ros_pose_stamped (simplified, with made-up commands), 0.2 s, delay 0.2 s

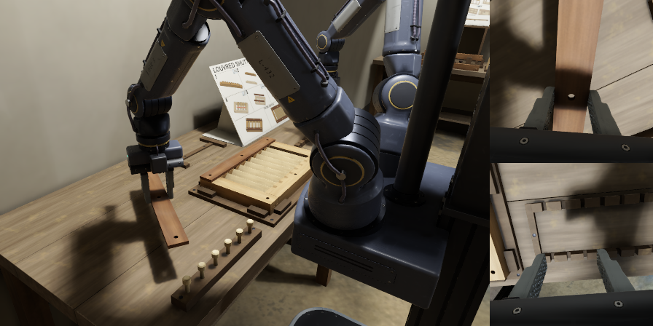R 325 -378 964, 0 0 -100, 0 -100 0, 60. L 439 289 908, 0 0 -100, -55 -84 0, 39. Base. Camera -97 773 1338, 48 -76 -44, -84 -55 2
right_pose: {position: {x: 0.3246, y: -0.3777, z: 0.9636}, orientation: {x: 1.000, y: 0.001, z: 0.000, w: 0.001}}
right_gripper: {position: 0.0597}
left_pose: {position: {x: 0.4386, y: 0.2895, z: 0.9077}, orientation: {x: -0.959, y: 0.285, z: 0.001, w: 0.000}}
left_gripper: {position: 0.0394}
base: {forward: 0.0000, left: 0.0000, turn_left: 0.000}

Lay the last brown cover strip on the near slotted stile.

right_pose: {position: {x: 0.3246, y: -0.3777, z: 0.9636}, orientation: {x: 1.000, y: 0.001, z: 0.001, w: 0.001}}
left_pose: {position: {x: 0.3931, y: 0.1982, z: 0.9083}, orientation: {x: -0.910, y: 0.415, z: 0.002, w: 0.000}}
left_gripper: {position: 0.0274}
base: {forward: 0.0000, left: 0.0001, turn_left: 0.000}
